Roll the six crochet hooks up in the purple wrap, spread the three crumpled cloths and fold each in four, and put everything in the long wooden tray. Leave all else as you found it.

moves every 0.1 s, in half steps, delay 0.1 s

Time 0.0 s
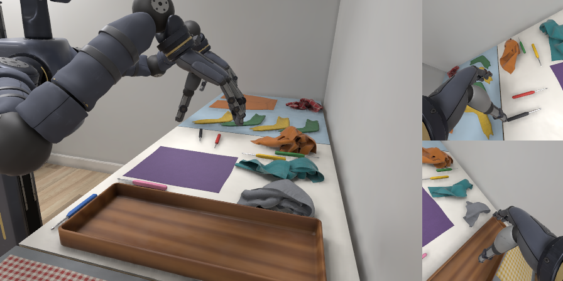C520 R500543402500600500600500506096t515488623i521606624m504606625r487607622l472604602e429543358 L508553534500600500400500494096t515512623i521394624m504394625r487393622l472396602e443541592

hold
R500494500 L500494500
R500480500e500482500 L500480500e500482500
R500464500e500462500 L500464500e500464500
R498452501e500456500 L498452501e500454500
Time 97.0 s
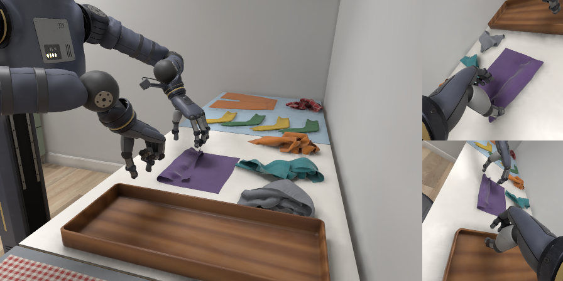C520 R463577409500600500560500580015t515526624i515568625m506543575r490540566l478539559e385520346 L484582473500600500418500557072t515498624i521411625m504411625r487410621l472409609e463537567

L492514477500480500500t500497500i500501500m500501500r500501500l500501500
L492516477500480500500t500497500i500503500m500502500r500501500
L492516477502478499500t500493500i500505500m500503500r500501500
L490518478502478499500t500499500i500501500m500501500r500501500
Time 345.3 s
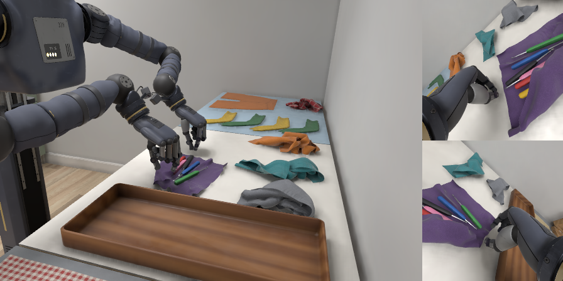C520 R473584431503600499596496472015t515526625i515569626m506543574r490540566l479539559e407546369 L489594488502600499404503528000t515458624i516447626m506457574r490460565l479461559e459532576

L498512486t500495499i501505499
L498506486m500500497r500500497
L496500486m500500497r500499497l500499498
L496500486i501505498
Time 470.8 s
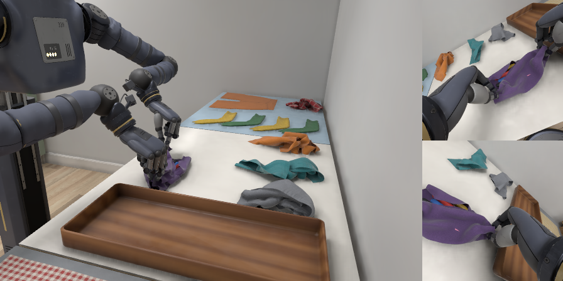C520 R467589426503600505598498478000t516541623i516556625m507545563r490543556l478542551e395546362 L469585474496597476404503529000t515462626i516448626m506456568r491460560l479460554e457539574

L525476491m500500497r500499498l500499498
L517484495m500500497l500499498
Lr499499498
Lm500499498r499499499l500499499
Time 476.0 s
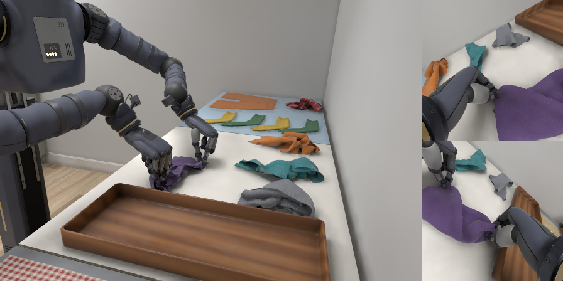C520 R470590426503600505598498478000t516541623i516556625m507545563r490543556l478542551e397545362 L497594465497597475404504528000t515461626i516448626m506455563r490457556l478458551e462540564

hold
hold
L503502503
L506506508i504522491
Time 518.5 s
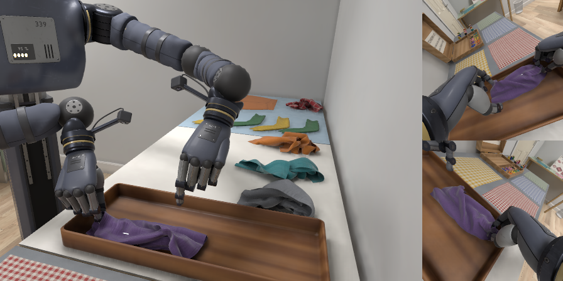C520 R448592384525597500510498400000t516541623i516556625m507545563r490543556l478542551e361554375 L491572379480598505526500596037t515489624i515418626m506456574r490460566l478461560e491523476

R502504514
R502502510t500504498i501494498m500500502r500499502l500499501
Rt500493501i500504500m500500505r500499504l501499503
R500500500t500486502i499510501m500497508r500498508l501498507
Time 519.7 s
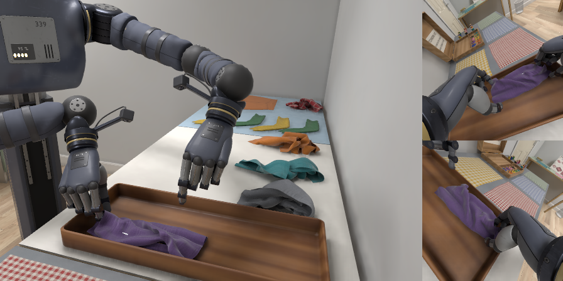C520 R448589386524597501510498400015t515526624i515568625m506543574r490541566l478539560e362554376 L494571380477597505524500597032t515486624i515421626m506456574r490460566l479461559e491523476

R499474503t500498500i500502500 L528496505501494508500t500492499i500507499m500500498r500500498l500500498
R497474503i500501500 L528494505501494508500t500499500i500502500m500500501r500499500l500500501
R495476504 L528494505501494508500t500495499i501506499m500500499r500500499l500500499
R494474507500496500500 L528494505503494507500t500501500i500501500m500500501r500500501l500500501
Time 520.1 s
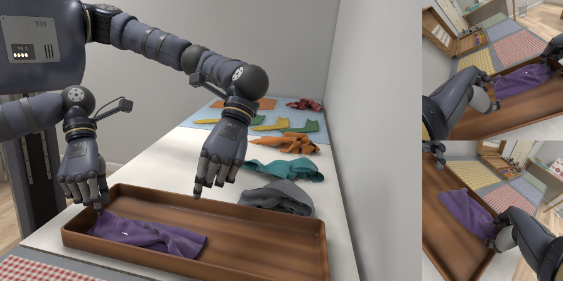C520 R448584387525597501510498401017t515524624i515569625m506543574r490541566l478539560e363552374 L500570381471595506520500598025t515481624i515426625m506456573r490460565l479461559e491523474

R491472508501494497500 L528496505501494506500t500495500i500506500m500500499r500500499l500500499
R485470511501494497500 L528496505501494506500t500501500i500499500m500500501r500500501l500500501
R482470514501494497500 L527496506501494508500t500495500i500504500m500500499r500500499l501500500
R479470518499492498500 L527494506501494508500t500498500i500501500m500500501r500500501l500500501
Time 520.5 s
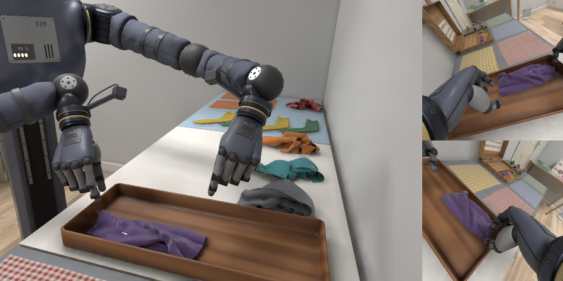C520 R444577390526596502515498401017t515524624i515569625m506543574r490541566l478539560e361551373 L506569382465593505515501599021t515479624i515428625m506457573r490460565l479461559e490522472

R476470519499492498500e493492488 L529496507503494507500t500497500i500504500
R475470522501494497500e493492488 L528494505502494505500i500502500
R473470523502494499500 L526494504501494506500t500498500i500502500
R482482514 L515498504t500493499i500506499m500500498r500500498l501500498
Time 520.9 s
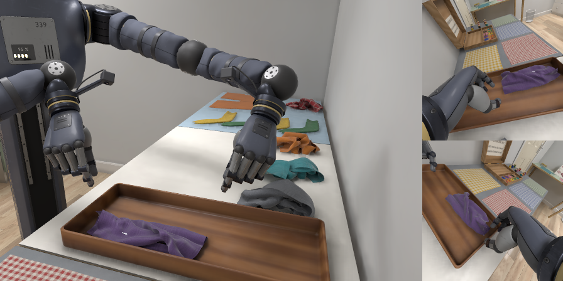C520 R439571394528596504520498402017t515524624i515569625m506543574r490541566l478539560e360550371 L512568383460591504511500599018t515476624i515431625m506457574r490460566l478461560e488519467

Lt499500500i500501500m500500501r500500501l501500500
R500500500 Lt500496499i500505499m500500499r500500499l500500499
Lt500503501i500497501m500500502r500500501l500500501
L499500498502498499500
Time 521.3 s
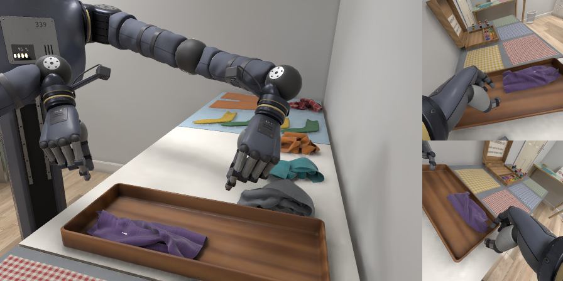C520 R439571394527596504520499402017t515524624i515569625m506543574r490541566l478539560e360550371 L512568383460591504511500599015t515474624i515433625m506457574r490460565l479461559e488519467

L488500488503486497500e514502527
L476500476504472494500t500502500i500498500
L469502474504466494500
L469502474501466493500t500502500i500498500
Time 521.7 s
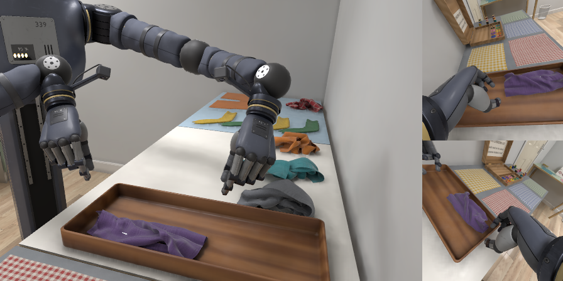C520 R439571394527596504520499402017t515524624i515569625m506543574r490541566l478539560e360549371 L508569379463593500494497600018t515477624i516430626m506457575r490460566l479461559e492520474

L471506473501466493500
L471506473504466494500t500502500i499498500
L474506474504464494500
L474508476503464492500t500502500i499498500
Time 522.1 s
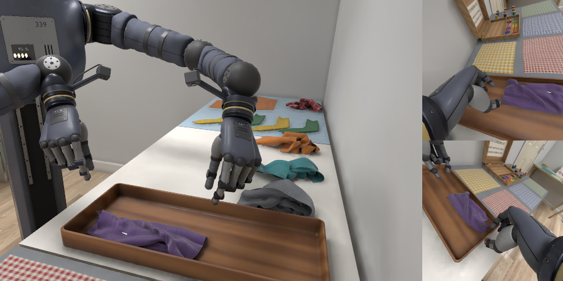C520 R439571394527596504520499402017t515524624i515569625m506543574r490541566l478539560e360549371 L502570373469595494468496595021t515479624i515428626m506457575r490460566l479461559e493519477

L475510478503466492500t500501500i500499500e500482491
L478508479504466494500t500501500i500498500e497482484
L479510481504464494500t500501500i500499500e494488481
L479512481504464494500t500502500i500498500e490496476
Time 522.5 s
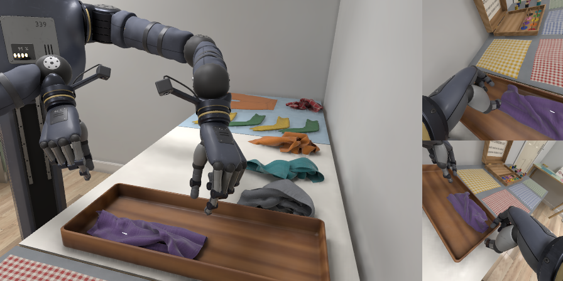C520 R439571394527596504520499402017t515524624i515569625m506543574r490541566l478539560e360549371 L497572368477597489445496583023t515480624i515426626m506457575r490460566l479461559e493516474

L481514482503466492500i500499500e487496471
L482514484503466492500t500502500i500498500
L483512486504464494500i500499500
L485514487504464494500t500502500i500499500
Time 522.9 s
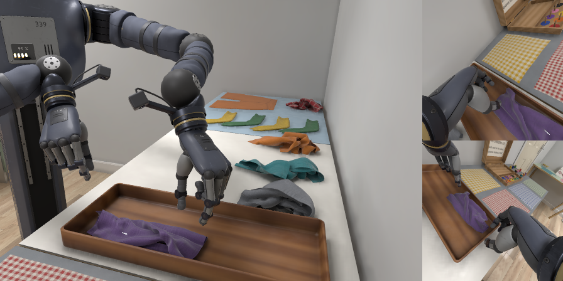C520 R439571394527596504520499402017t515524624i515569625m506543574r490541566l478539560e359549371 L493575365485598487425497566026t515482624i515424626m506457575r490460566l479461559e489516468

L488514488503466492500
L488514488503468492500
L489518490502478495500
L490522491502488499500
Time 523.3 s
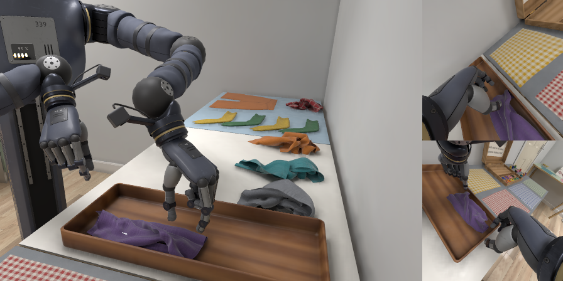C520 R439571394527596504520499402017t515524624i515569625m506543574r490541566l478539560e360549371 L491579362493599486412500547028t515483624i515424626m506457575r490460566l479461559e484518460

L492524492502492499500
L495526493502494499500
L493526494502496499500
L497526497502494499500
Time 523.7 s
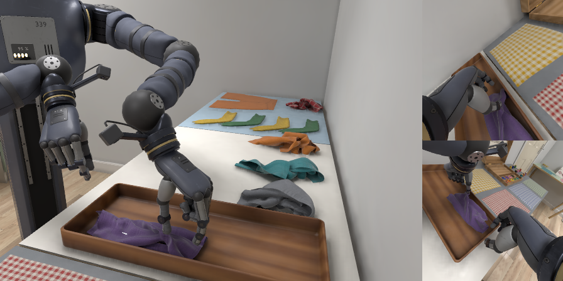C520 R439571394527596504520499402017t515524624i515569625m506544574r490541566l478539560e360549371 L490585361494599487410500543028t515483624i515424626m506457575r490460566l479461559e481521457

L497524499
L498520501e496504495
L500520500
L500518500
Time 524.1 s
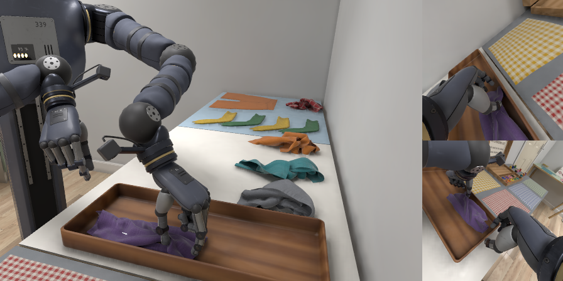C520 R439571394527596504520499402017t515524624i515569625m506543574r490541566l478539560e360550371 L490590360494599488409500541028t515483624i515424626m506457575r490460566l479461559e479523455

L499518498
L500516500
L500510500
L501504502
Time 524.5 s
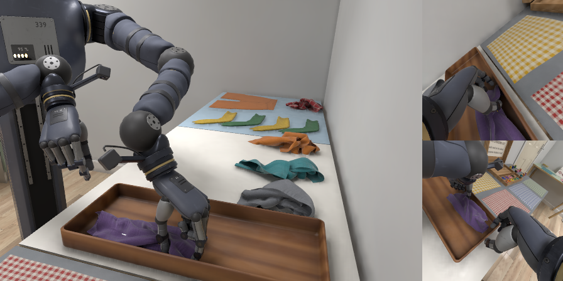C520 R439571394527596504520499402017t515524624i515569625m506543574r490541566l478539560e360550371 L489593360494599488409500541028t515483624i515424626m506457575r490460566l479461559e478525455

hold
Lt500499500i500501500
Lt500495499i500506499m500500499
Lt501490499i501510499m500500497r500500497l500500497
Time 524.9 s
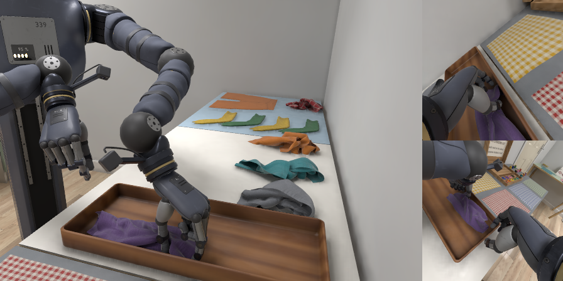C520 R439571394527596504520499402017t515524624i515569625m506543574r490541566l478539560e360550371 L489593360494599488409500541024t515480624i515427625m506457574r490460566l479461559e478525455

L498500501t501486498i502514497l501500497
Lt501487498i502513497m500500497r500500497
Lt499504501i499495501m500500502r500500502l500500502
Lt499506501i498493502
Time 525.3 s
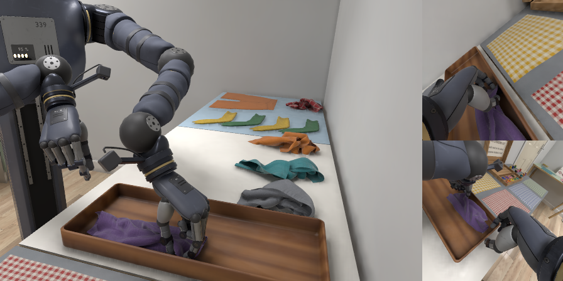C520 R439571394527596504520499402017t515524624i515569625m506543574r490541566l478539560e360550371 L489593360494599488409500541007t516469623i517438623m507457571r490460563l479461557e478525455

Lt499502501i499497501m500500502r500500502l500500502
Lt501493499i501508499m500500497r500499498l500499498
L498498501t501487497i502513497r500500497l501500497
Lt499499501i499499501m500500501r500500501l500500501
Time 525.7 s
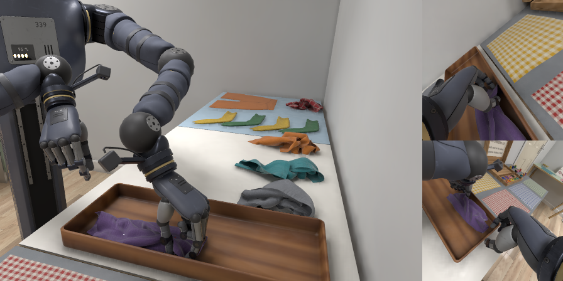C520 R439571394527596504520499402017t515524624i515569625m506543574r490541566l478539560e360550371 L489593361494599488409500541002t516466622i517441623m507457571r490460563l479460557e478525455

Lt499501501i499497501
L498500501t500498500i500501500m500499501r500500501l500500501
Lt500503501i499498501m500499501r500500501l500500501
hold
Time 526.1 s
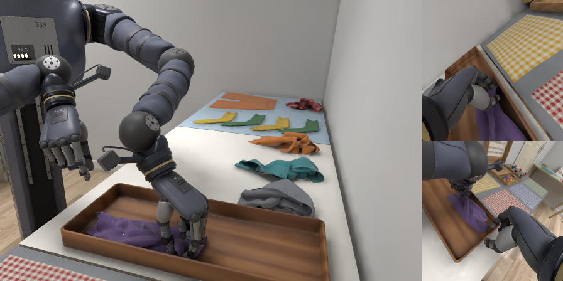C520 R439571394527596504520499402017t515524624i515569625m506544574r490541566l478539560e360550371 L489593361494599488409500541007t515468624i516437625m507456573r490460565l479461559e478525455

Lt499502501i499498501
Lt500495499i500505499
Lt501489497i502510497m500500497r500500497l501500497
Lt500498500i500502500m499500500r499500500l501500500
